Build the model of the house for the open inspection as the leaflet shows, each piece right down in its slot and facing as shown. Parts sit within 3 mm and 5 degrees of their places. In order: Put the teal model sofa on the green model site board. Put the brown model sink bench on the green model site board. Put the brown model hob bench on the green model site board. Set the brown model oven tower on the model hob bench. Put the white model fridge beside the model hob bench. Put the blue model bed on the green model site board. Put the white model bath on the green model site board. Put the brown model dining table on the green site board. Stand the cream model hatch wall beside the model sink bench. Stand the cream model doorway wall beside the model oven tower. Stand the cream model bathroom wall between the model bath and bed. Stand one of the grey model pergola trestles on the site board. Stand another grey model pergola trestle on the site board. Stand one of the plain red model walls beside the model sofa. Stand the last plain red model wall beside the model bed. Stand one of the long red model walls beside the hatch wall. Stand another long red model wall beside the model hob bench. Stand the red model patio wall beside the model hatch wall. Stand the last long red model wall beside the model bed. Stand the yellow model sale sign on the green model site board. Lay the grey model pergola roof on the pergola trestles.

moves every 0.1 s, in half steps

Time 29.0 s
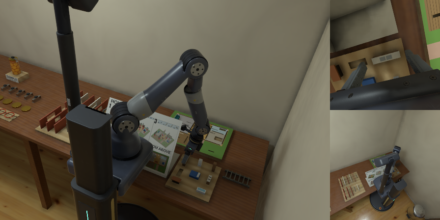C535 R551759508482598509541499591089e539620497

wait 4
R498500501
hold
hold
hold
R500516500500500500490
R500534500
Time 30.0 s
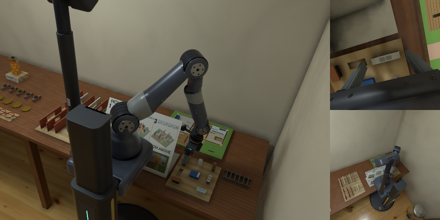C535 R551761509482598509541499591087e540622498

R500536500
R498528501
R498516501
hold
R499500498
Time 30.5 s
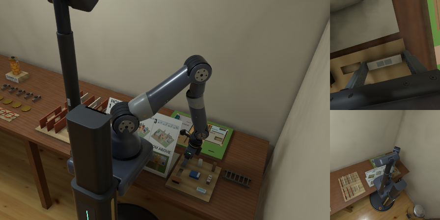C535 R551767509482598509541499591079e544627499

R499498498500500500460
R499498498500500500460
R500500500500500500460
R500500500500500500490
R498498501500500500490
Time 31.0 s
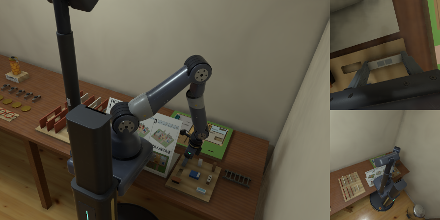C535 R551767509482598509541500591069e544627499

R498486501500500500490
R502472504
R513458518
R525452539
R538466566
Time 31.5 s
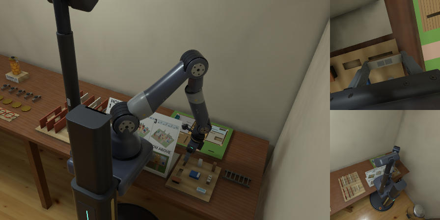C535 R554759513482598509541500591069e539621500

R543488586
R540498598500500500500
R535500603
R529498604
R523498604
